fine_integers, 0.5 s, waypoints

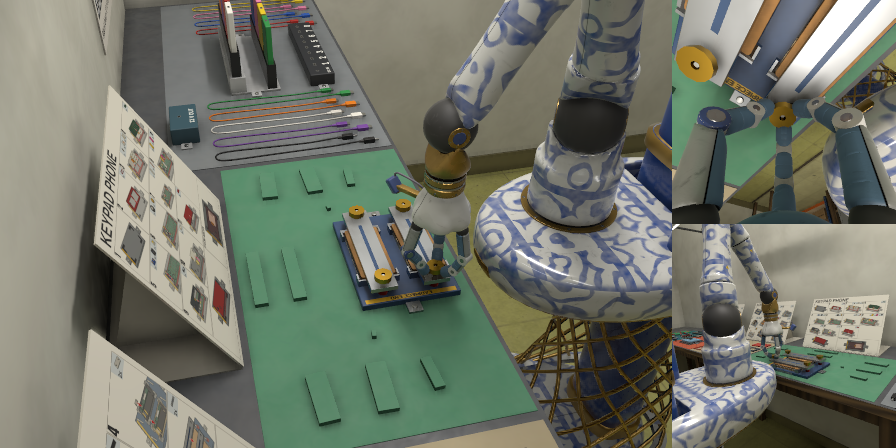R 324 72 53, -1 0 -100, -100 -10 1, 21, tips 0 -19 146, 15 9 146, -15 9 146. Base. Camera 662 822 768, -18 -77 -62, -97 23 -1
32443,7154,5310,23217,-21101,-53,2060,0,-1945,14597,1537,924,14597,-1523,867,14576,0,0,0

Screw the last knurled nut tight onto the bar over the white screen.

32432,7085,5303,21553,-22714,0,586,0,-409,13858,-71,-276,13596,123,-496,13468,-16,-20,-10
